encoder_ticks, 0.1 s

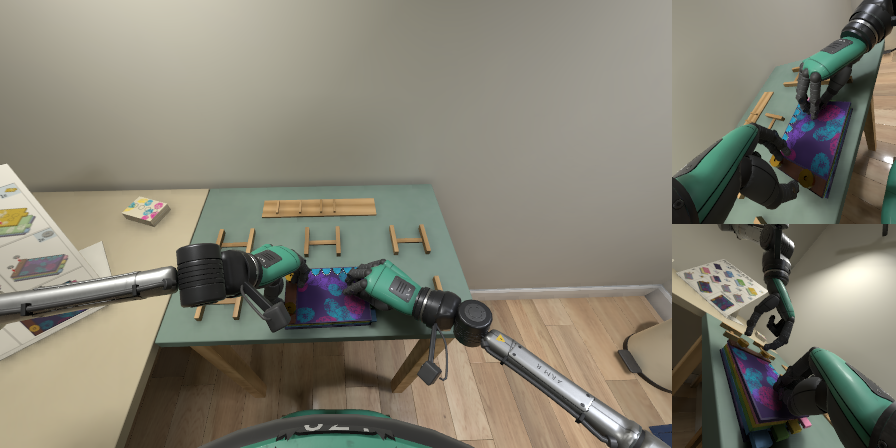R joints -7 42 -33 111 -65 19 88, 360 -33 36, 36 55 -75, 38 65 66, 0, tips 14 49 121, 23 53 126, 3 53 127, -13 47 122, -27 49 109. L joints 51 61 -84 132 28 -54 49, 346 89 67, 0 0 -100, -82 57 0, 36, tips 15 -21 124, 24 -72 125, 6 -72 125, -10 -41 66, -21 -39 60. Torso joints 333. Base. Head 0 48. Camera 96 0 565, 64 0 -77, 0 -100 0
1973,2525,1671,3309,1310,2261,3052,0,14,49,121,23,53,126,3,53,127,-13,47,122,-27,49,109,2632,2740,1096,3549,2368,1435,2600,36,15,-21,124,24,-72,125,6,-72,125,-10,-41,66,-21,-39,60,333,0,0,2048,2047,2591

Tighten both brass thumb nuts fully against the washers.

1981,2522,1661,3291,1306,2264,3057,0,16,48,122,21,44,124,4,46,124,-13,47,122,-27,49,109,2608,2706,1117,3543,2309,1356,2713,36,14,-21,125,24,-72,125,6,-73,125,-10,-40,66,-21,-39,60,333,0,0,2048,2045,2591
